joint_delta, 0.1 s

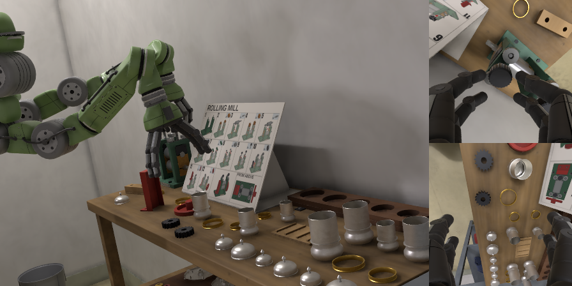R joints 45 -24 92 57 118 150 73, 380 -500 183, 15 -15 -98, 99 1 14, 126, tips 18 -74 147, 18 74 147, -18 74 147, -18 -74 147. L joints -24 39 55 16 46 -136 20, 624 -20 202, 8 6 -99, -59 81 0, 40, tips 18 28 146, 18 -28 146, -18 -27 146, -18 28 146. Torso joints 699. Base. Camera -193 -1706 430, 48 86 -16, 84 -51 -17

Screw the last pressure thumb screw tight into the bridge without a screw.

R500501500501498503498500i500500500m500500500r500500500 L499518488487518461809499t500501500i500500500m500500500r500500500
